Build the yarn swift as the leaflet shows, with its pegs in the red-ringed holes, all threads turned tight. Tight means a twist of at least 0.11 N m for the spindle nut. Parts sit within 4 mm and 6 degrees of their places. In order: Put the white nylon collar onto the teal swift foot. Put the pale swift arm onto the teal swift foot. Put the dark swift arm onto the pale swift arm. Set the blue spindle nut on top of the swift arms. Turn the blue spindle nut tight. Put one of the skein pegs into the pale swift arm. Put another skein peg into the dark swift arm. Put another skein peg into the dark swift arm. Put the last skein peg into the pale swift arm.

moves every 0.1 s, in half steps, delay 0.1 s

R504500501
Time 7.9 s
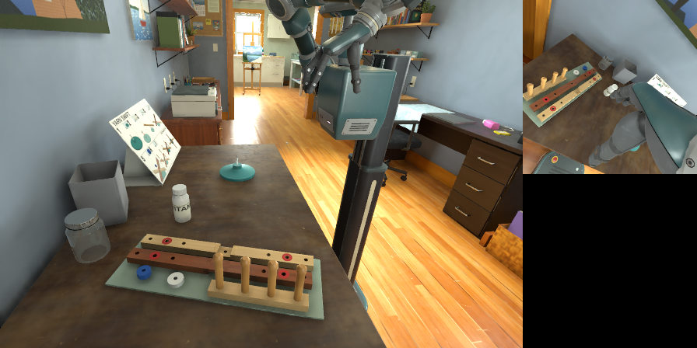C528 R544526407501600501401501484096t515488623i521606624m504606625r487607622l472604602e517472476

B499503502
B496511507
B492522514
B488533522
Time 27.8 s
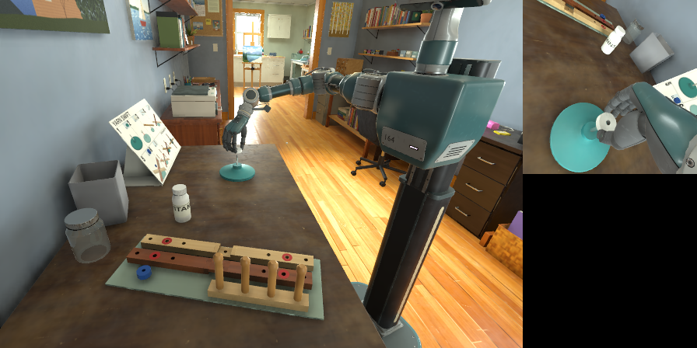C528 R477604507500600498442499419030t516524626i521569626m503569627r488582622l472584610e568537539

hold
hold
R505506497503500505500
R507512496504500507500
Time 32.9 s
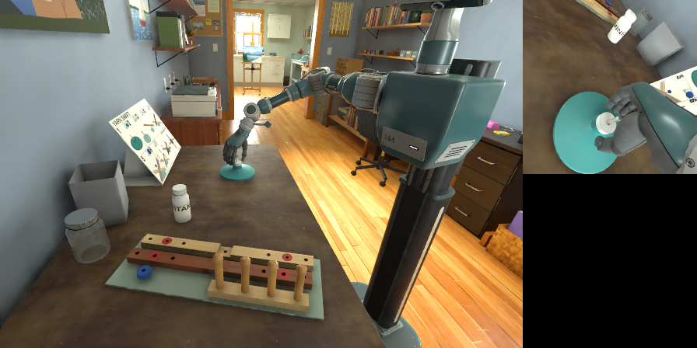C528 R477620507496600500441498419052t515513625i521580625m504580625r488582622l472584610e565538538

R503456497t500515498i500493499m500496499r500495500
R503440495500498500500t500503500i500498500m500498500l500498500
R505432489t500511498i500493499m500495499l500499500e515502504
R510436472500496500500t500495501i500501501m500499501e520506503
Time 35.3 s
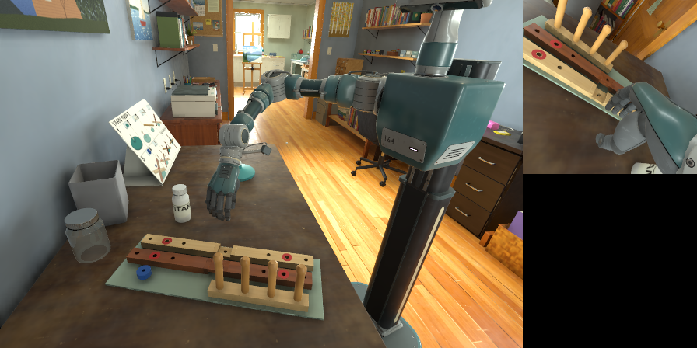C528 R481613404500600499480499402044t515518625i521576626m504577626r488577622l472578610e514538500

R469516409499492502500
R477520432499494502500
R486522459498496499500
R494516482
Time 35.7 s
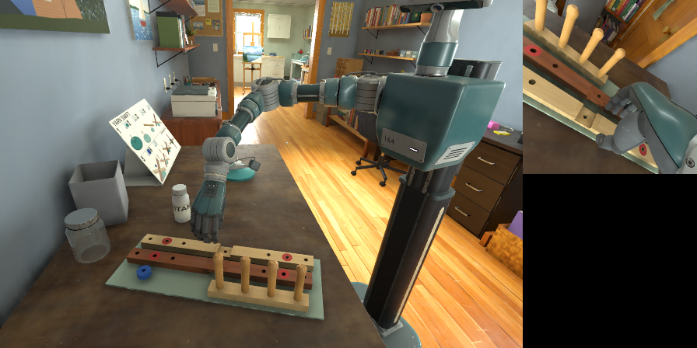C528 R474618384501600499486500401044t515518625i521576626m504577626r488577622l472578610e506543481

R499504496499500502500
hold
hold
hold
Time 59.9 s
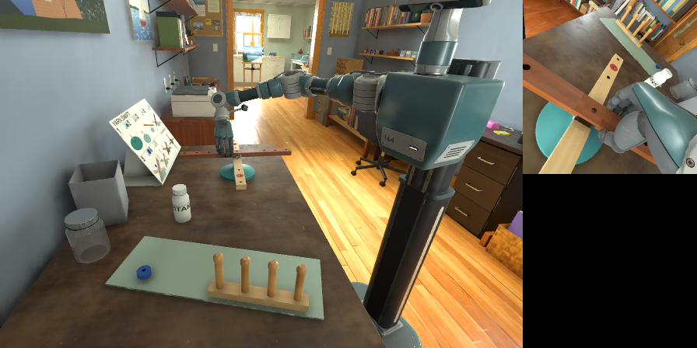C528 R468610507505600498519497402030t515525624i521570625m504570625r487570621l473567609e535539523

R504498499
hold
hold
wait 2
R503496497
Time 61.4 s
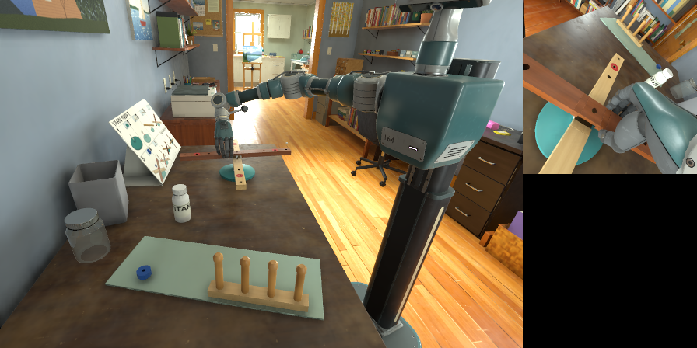C528 R468611506505600498519497402030t515525624i521570625m504570625r488570622l472568610e535540523

R504510499
R503510497
R503508497
R503504497
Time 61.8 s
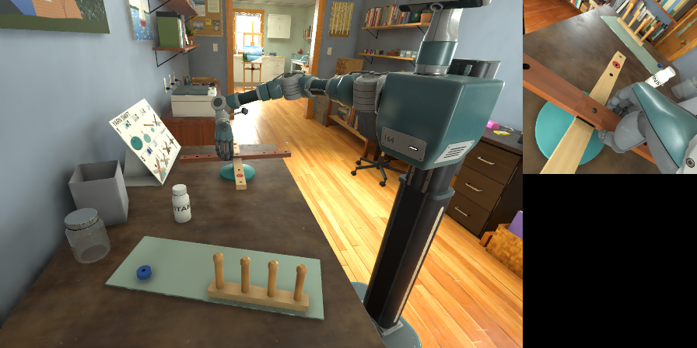C528 R468614506505600498519497402030t515525624i521570625m504570625r488570622l472568610e534540522

R505500497
R506498500
R506498502
hold
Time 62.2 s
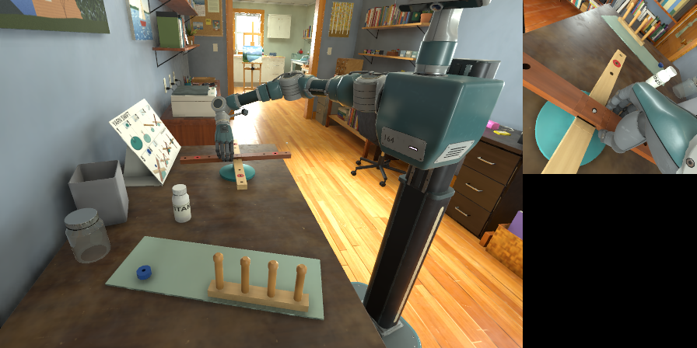C528 R468615506505600498519497402030t515525624i521570625m504570625r488570622l472568610e534541522

R502498501
R501500498l501500500
hold
R505500497
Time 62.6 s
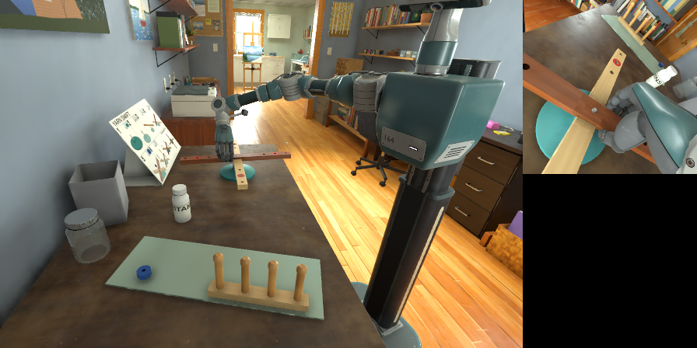C528 R468615506505600498519497402030t515525624i521570625m504570625r488570622l472568610e534541522

hold
Rl500498500
R502496499
hold
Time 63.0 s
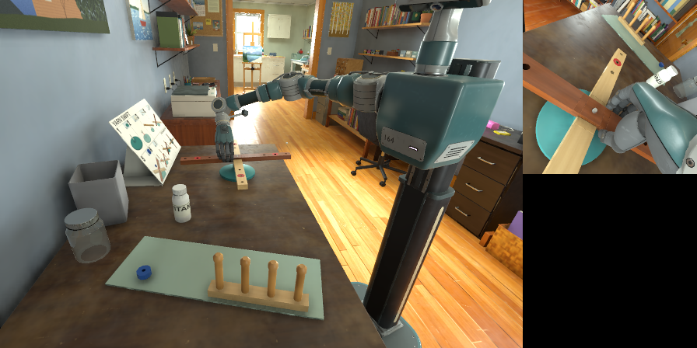C528 R468616506505600498519497402030t515525624i521570625m504570625r488570622l472568610e534541522

Rl500501500
R502504499
R504510499
Rt502533488l500499500
hold
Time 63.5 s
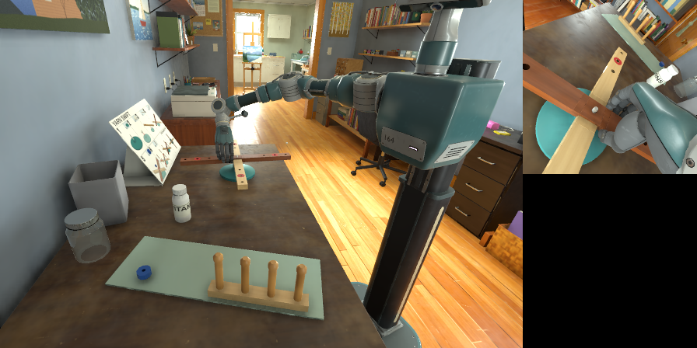C528 R468616506505600498519497402030t515525624i521570625m504570625r488570622l472568610e533542522

R503496497
hold
R503498497t501526492i499485496m500492497r500496499
Rt500509498i500495499m500497499r500499500
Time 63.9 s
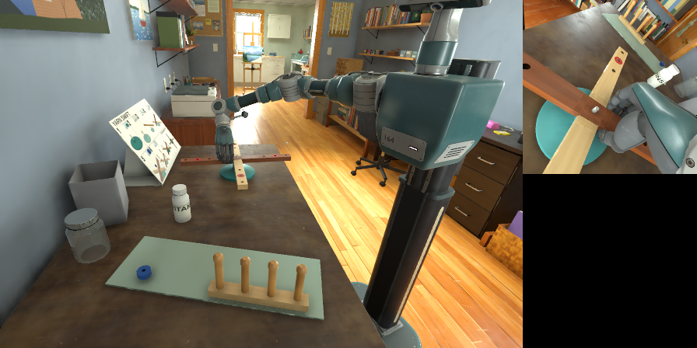C528 R468617506505600498519497402030t515525624i521570625m504570625r488570622l472568610e533542522

Rt500499500i500501500m500501500r500501500l500501500
Rt500499500i500502500m500502500r500502500l500502500
Rt500499500i500502500m500502500r500503500l500503500
Rt500499500i500502500m500502500r500503500l500503500
Rt500494499i500505500m500505500r500505500l500507500
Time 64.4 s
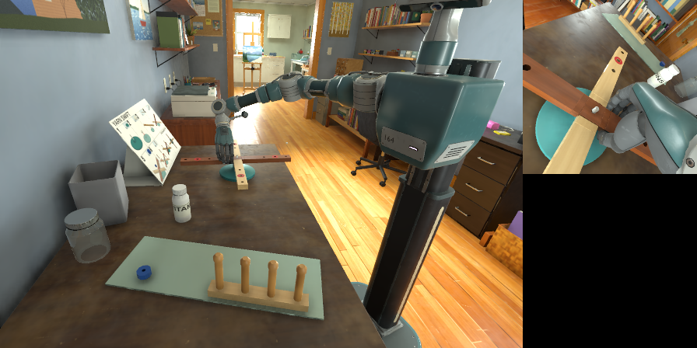C528 R468617506505600498519497402035t515522624i521572625m504572625r487571622l472569610e533542521

Rt500494500l500509500
Rt500496500i500502500m500502500
hold
hold
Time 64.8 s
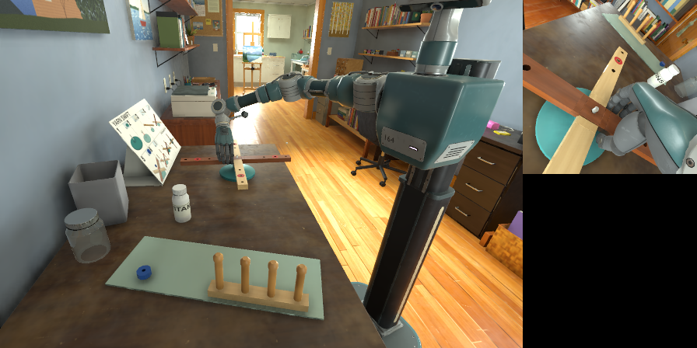C528 R468617506505600498519497402045t515517624i521577625m504577625r487576622l473578610e533542521

hold
R504476499
R503454497t500501500
R502438492500504500500
R499432479500508500500
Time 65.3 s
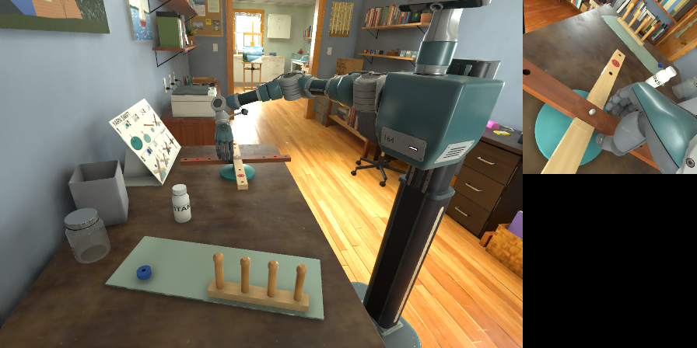C528 R468614506505600498519497402044t515517624i521576625m504576625r487577622l473579610e534540523

R491434450500514500500
R484440421500518500500
R479454401499520502500
R477466394499522502500
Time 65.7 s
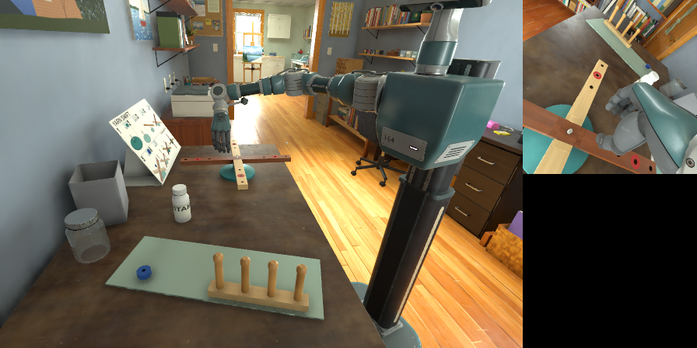C528 R466599497505600498510497401044t515518624i521576625m504576625r487577622l473579610e537537525

R476476390499526502500
R476482390499526502500
R478488390499528502500
R478490389499528502500
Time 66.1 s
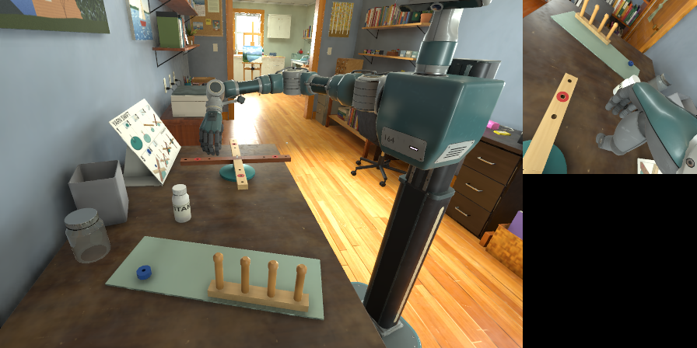C528 R461594477504600497495498400043t515518624i521576625m504576625r487577622l473579610e534537523

R476492388500530500500
R476494388500530500500
R476496390501530502500
R478498390501530502500
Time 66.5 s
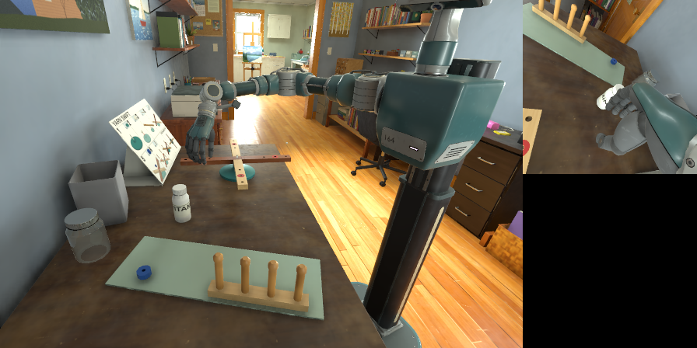C528 R455592453504600497474498403043t515518624i521576625m504576625r487577622l473579610e527537517

R478498390499532502500
R476500388499532502500
R476502388499532502500
R478504389501532502500
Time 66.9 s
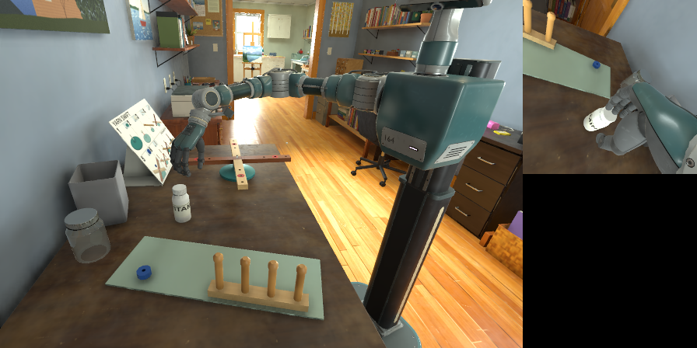C528 R449593427502600497451499413043t515518624i521576625m504576625r487577622l473579610e518537506

R478506390501530502500
R476508390499530502500
R477512392499530502500
R477516392501530502500
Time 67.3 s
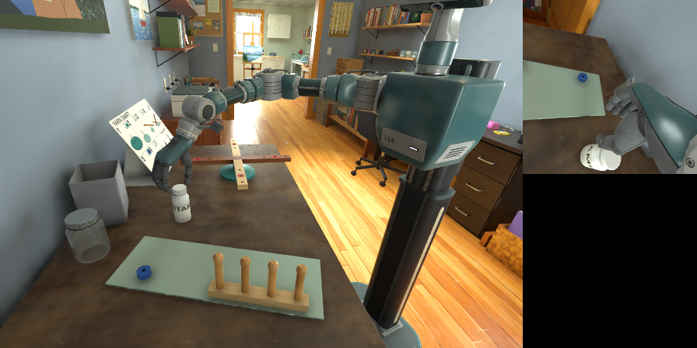C528 R443594403501600498432499426043t515518624i521576625m504576625r487577622l473579610e508536488

R477520392502528501500
R477526394502526501500
R479538399501526502500
R480548404501524502500e498476361
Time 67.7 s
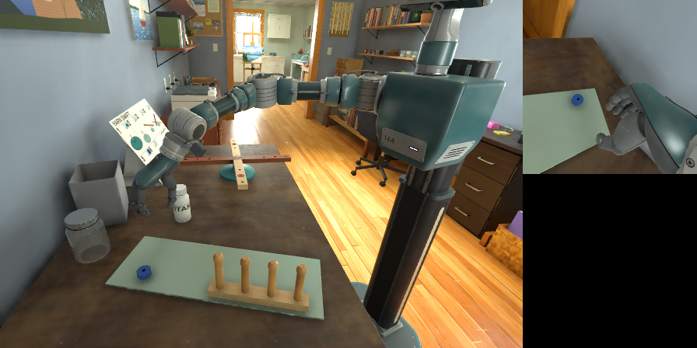C528 R438599380501600498419500441043t515518624i521576625m504576625r487577622l473579610e502538465

R482562419499522502500
R480560435499520504500e519518383
R496568462500514500500e518544418
R498548485502510501500e515538450
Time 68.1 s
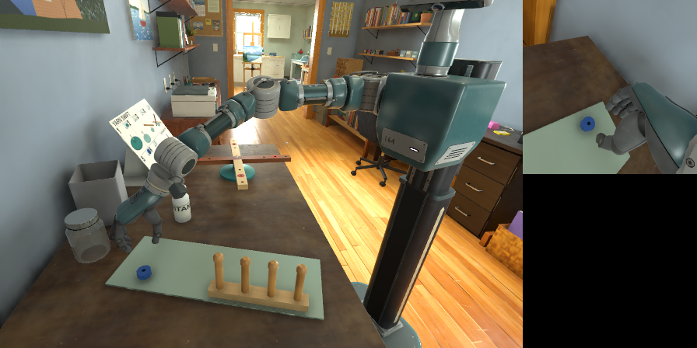C528 R434609363500600499411500454043t515518624i521576625m504576625r487577622l473579610e504539438

R502530499e511526476
hold
hold
hold
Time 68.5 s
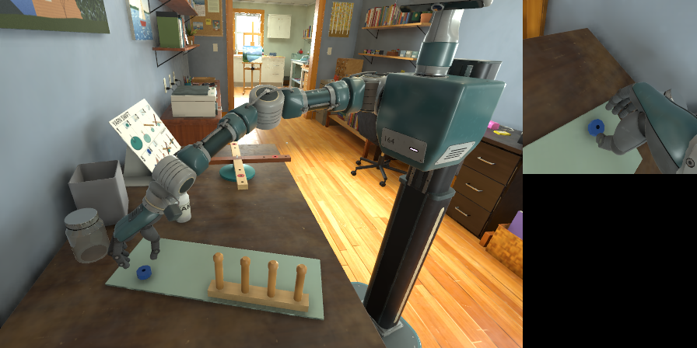C528 R433618360501600499409500459043t515518624i521576625m504576625r487577622l473579610e505543432

R504518501
R503536503
R503544503
R503540503
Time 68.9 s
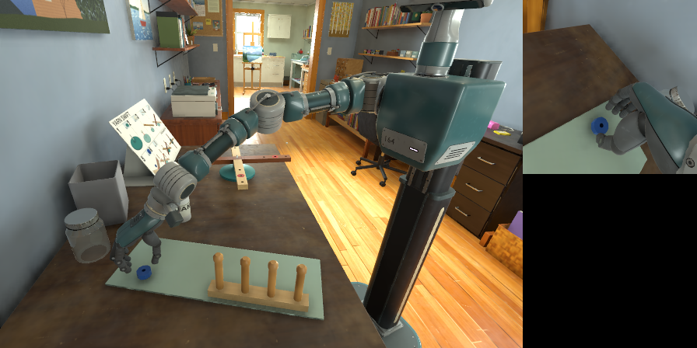C528 R433623360501600500409501459043t515518624i521576625m504576625r487577622l473579610e506546431

R504534501
R504524499
R504512499
hold
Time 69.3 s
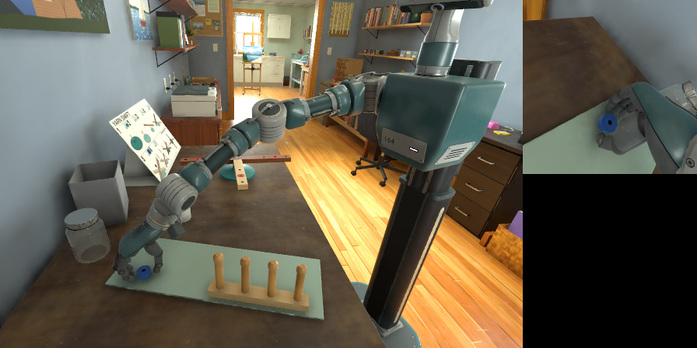C528 R433630360501600500409501459043t515518624i521576625m504576625r487577622l473579610e508552428

hold
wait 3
R505498503
hold
hold
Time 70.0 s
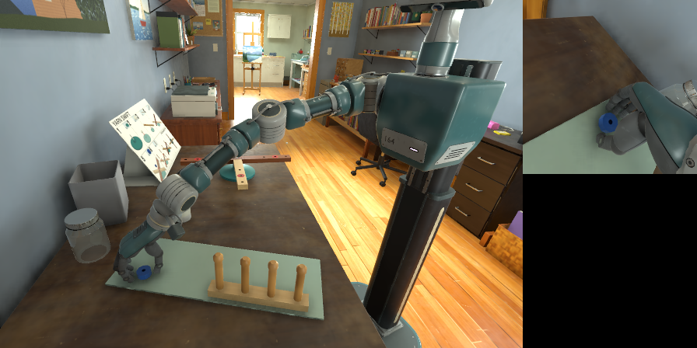C528 R433631360501600499409500459043t515518624i521576625m504576625r487577622l473579610e508552428

hold
Rt501507500i500492500m500493500
Rt501515500i501492501m500492501
Ri500492500m500491500
Ri500493500m500493500
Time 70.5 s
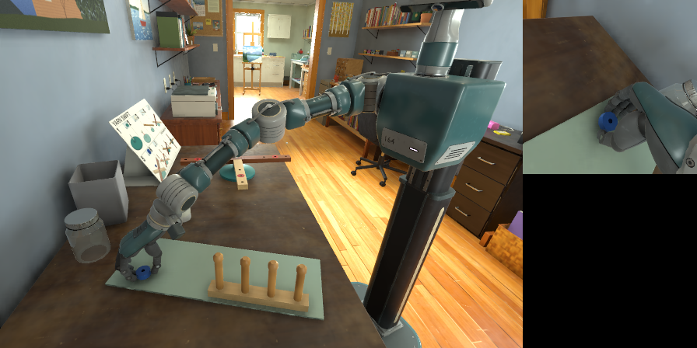C528 R433631360501600499409500459032t516524624i521571626m504571625r487577622l473579610e508552429

Rt501511499i499489499m500490499
Rt501517497m500490498
Rt502524494m500489497
Rt502526493i500492498m501490497
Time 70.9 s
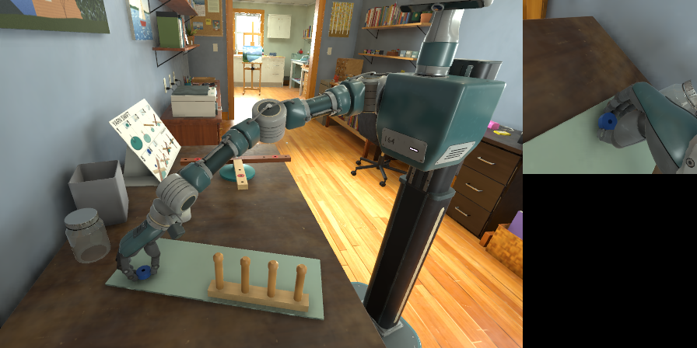C528 R433630360501600499409500459026t516526626i521567627m503567627r487577622l473579610e508552429

Rt501527493
Rt500527493m501490497
hold
hold
R504478501
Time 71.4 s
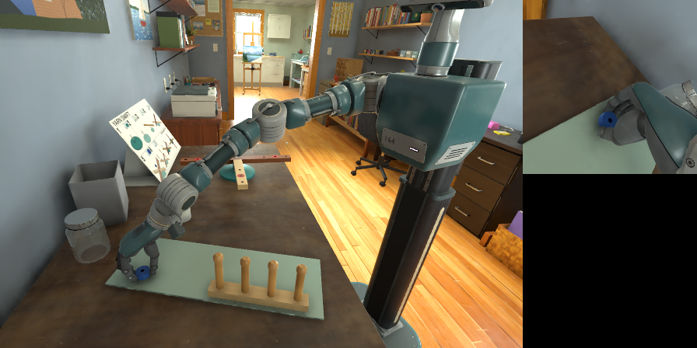C528 R433630360501600499409500459025t517529626i521569627m503569628r487577622l473579610e508552429

R506454502
R506426508499498502500e481446532
R510414517500496500500e482436545
R515406537498494499500e479428569
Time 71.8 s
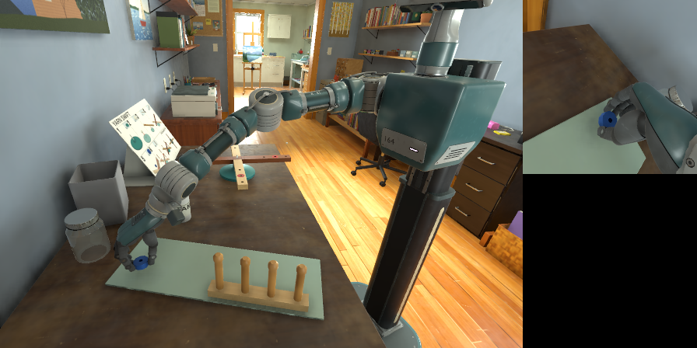C528 R433620361500600500409500458025t517529626i521570627m503569628r487577622l473579610e505545433

R522410558498492499500e484428591
R526422580500490500500
R529438591501490498500
R534454598501490498500
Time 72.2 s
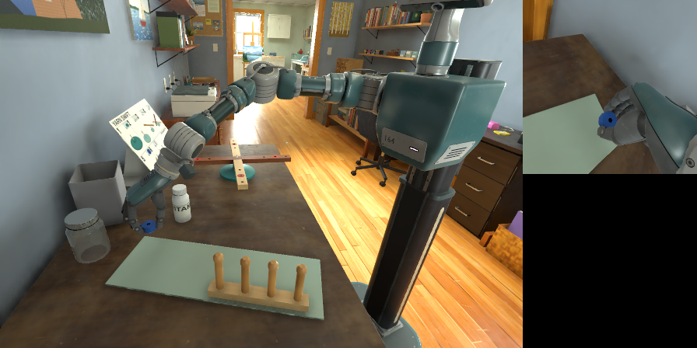C528 R437602375500600499412499453025t517529626i521570627m503569628r487577622l473579610e502529452

R535462601501490498500
R536472605501490498500e524478610
R536478607501488498500e531484608
R536484607501488498500
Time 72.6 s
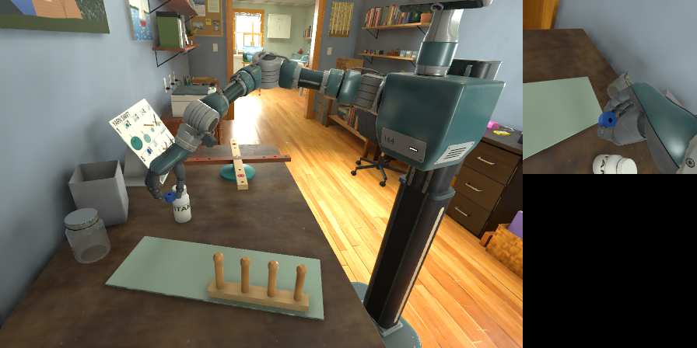C528 R444595397500600499416499446025t517529626i521570627m503569628r487577622l473579610e505523477

R536488607500488500500
R536492607500488500500
R536494607501488498500
R537498607501488498500
